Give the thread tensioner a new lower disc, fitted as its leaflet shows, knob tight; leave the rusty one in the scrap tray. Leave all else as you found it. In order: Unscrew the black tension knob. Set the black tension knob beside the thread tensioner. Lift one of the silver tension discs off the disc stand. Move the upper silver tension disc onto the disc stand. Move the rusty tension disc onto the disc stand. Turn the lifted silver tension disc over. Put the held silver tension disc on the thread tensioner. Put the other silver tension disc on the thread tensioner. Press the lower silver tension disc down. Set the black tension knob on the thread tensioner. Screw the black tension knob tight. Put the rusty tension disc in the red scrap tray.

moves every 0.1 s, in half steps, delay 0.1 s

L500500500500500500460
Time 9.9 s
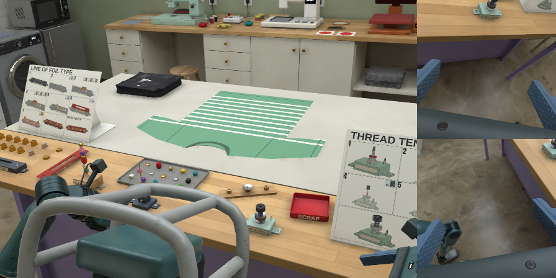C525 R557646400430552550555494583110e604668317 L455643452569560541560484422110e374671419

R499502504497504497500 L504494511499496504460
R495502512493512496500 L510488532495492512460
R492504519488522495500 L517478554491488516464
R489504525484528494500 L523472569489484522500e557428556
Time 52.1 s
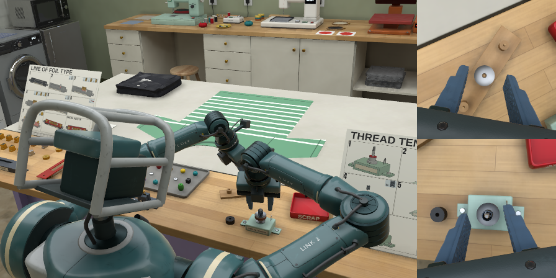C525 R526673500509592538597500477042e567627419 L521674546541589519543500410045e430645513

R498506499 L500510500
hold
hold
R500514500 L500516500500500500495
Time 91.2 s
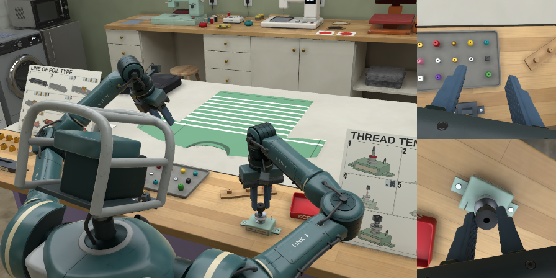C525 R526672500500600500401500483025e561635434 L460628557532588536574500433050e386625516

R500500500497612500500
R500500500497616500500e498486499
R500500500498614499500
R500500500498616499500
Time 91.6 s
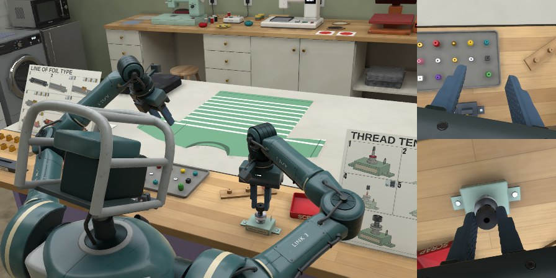C525 R526672500500600500418500558025e561632434 L460628557532588536574500433050e386625516

R500500500497616500500
R500500500497616500500
R500500500496616499500
R500500500496614499500e497484497
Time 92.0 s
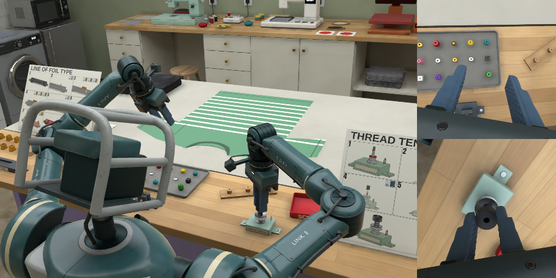C525 R526672500500600501488499599025e560631433 L460628557532588536574500433050e386625516

R500500500497614500500
R500500500497616500500
R500500500497616500500
R500500500497616500500
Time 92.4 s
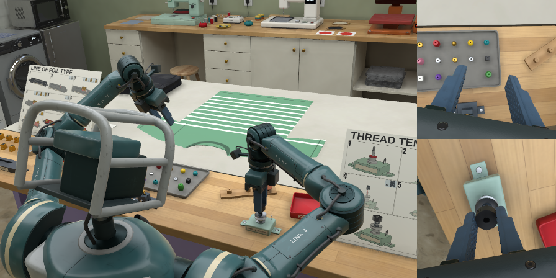C525 R526672500500600501565499576025e560628433 L460628557532588536574500433050e386625516

R500502500497614500500
R500502500496616502500e497486497
R500502500496618502500
R498502499497614500500
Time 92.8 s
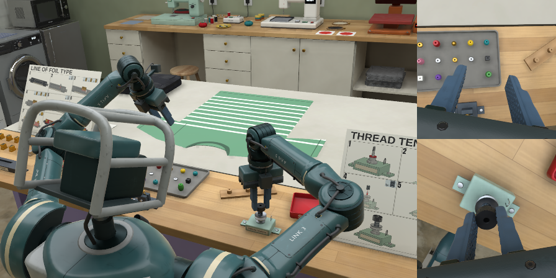C525 R526672500500600500600500503025e559626432 L460628557532588536574500433050e386625516

R498502499497614500500
R498502499497616500500
R498502499497616500500
R498502499497608500500e494482498
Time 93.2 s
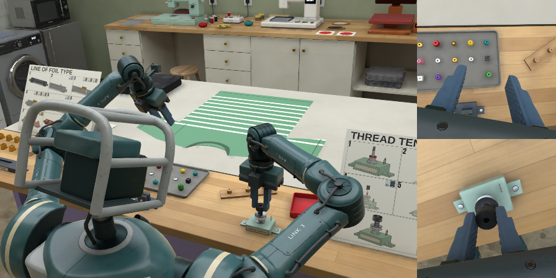C525 R526672500500600500570500429025e559624432 L460628557532588536574500433050e386625516

R498502499497570500500
hold
R498500499500504500500
hold
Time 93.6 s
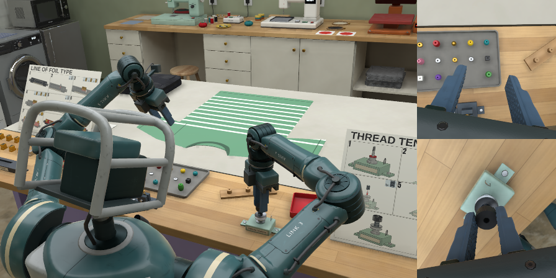C525 R526672500500600500535500406025e559622431 L460628557532588536574500433050e386625516

hold
R500500500500498500510
R500500500499490502507
R500500500500452500500
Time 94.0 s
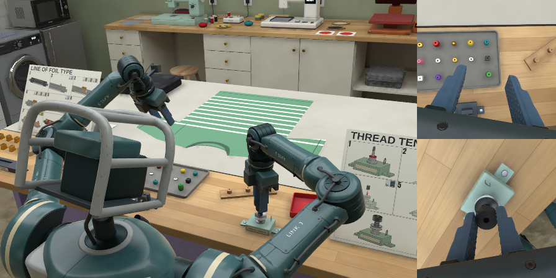C525 R526672499500600500535500407032e558622431 L460628557532588536574500433050e386625516

R500498500503410500500
R500500500503388500500
R500500500502386501500
R500500500502386501500
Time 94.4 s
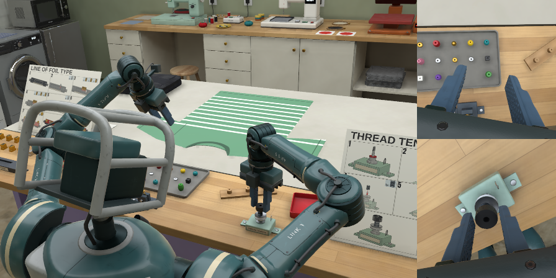C525 R526672499500600500578500438032e559624432 L460628557532588536574500433050e386625516

R500500500503384500500e502506501
R500500500503384500500
R500500500503384500500
R500502500502384501500
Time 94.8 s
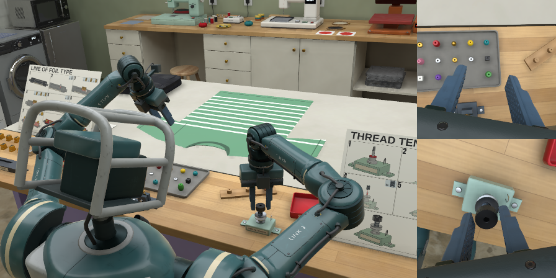C525 R526672499500600500597500525032e560627433 L460628557532588536574500433050e386625516

R500500500502386501500
R500500500503386500500
R500500500503386500500
R500500500503384500500e502506501
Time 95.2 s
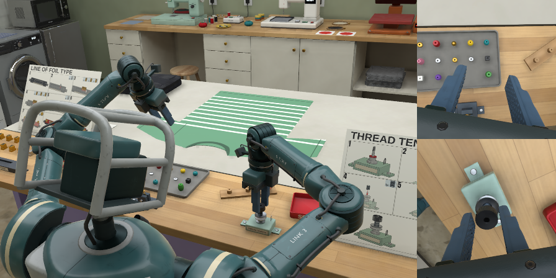C525 R526672499500600500547500588032e560630433 L460628557532588536574500433050e386625516

R500500500502386501500
R500500500502386501500
R500500500502384501500
R500500500503386500500
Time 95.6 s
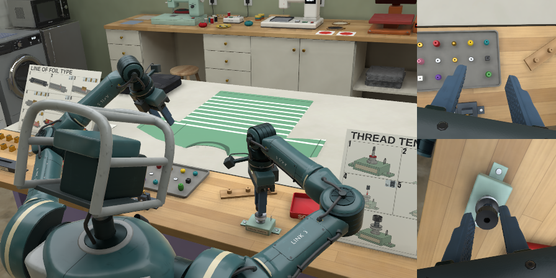C525 R526672500500600500477500597032e560631434 L460628557532588536574500433050e386625516

R500500500503386500500
R500500500502384501500e500504500
R500502500502386501500
R500502500503384500500
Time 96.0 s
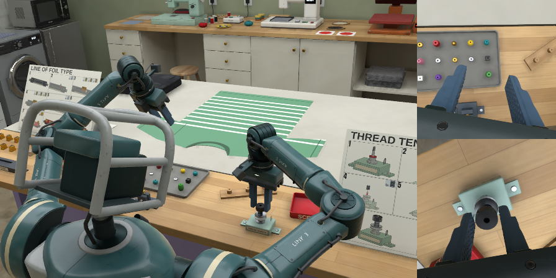C525 R526672500500600500413500549032e561633434 L460628557532588536574500433050e386625516

R500500500503390500469
R500500500500430500500
R500500500500480500500
R500500500500540500500
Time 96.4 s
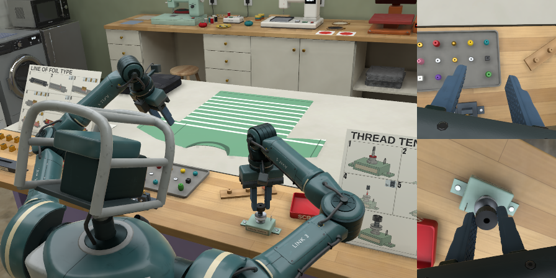C525 R526672500500600500402500481026e561635434 L460628557532588536574500433050e386625516

R500500500498588499500
R500500500497612500500e500488497
R500500500497616500500
R500500500498616499500
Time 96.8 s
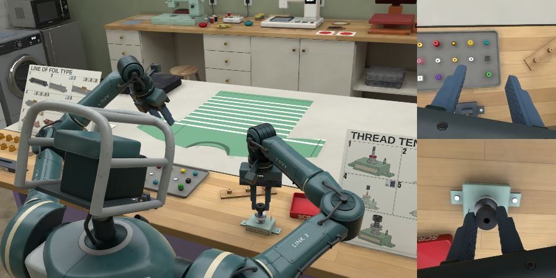C525 R526672500500600500408500540025e561633434 L460628557532588536574500433050e386625516

R500500500497614500500
R500500500497616500500
R500500500496616499500
R500500500496618499500e497484497
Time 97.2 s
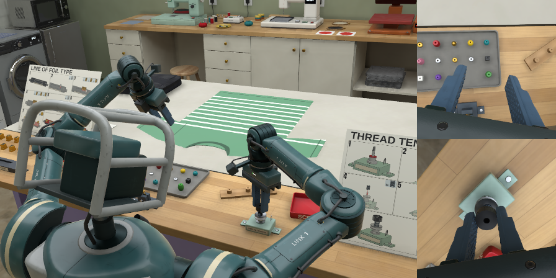C525 R526672500499600501467499594025e561632434 L460628557532588536574500433050e386625516

R500502500496614499500
R500502500497614500500
R500502500496618499500
R500502500496616499500
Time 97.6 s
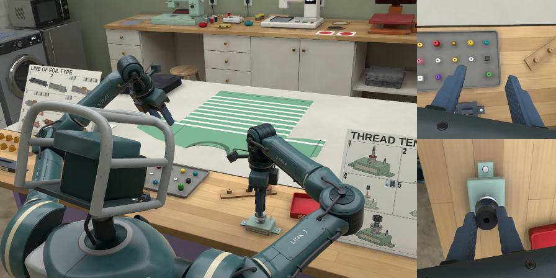C525 R526672500500600501538499592025e560630433 L460628557532588536574500433050e386625516

R500502500496616499500
R500502500497614500500
R500502500497616500500e498484496
R498502499497618500500
